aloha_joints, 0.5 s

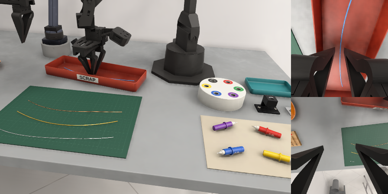R joints 66 45 35 -2 100 69, 286 32 147, 3 -1 -100, 5 100 -1, 66. L joints 67 2 130 0 48 148, 174 198 20, 0 0 -100, -99 16 0, 18. Camera 806 422 326, -86 -8 -51, -12 99 4
[1.175, 0.039, 2.268, 0.001, 0.830, 2.585, 0.28, 1.159, 0.788, 0.603, -0.028, 1.750, 1.202, 1.00]

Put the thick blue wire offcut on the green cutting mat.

[1.175, 0.044, 2.269, 0.001, 0.825, 2.585, 0.10, 1.159, 0.788, 0.604, -0.028, 1.750, 1.202, 1.00]
